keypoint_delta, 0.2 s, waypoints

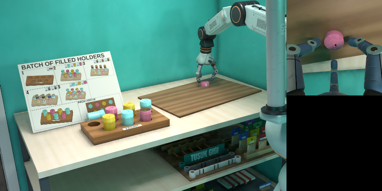R 302 553 1846, -4 99 12, -98 -6 20, 67, tips 0 -42 147, 37 21 147, -36 20 147. Base. Camera 602, -2 33 95, 100 5 0

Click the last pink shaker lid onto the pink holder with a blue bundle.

R501499497511497478502505482t500499500i500499500m499501500 B500500500
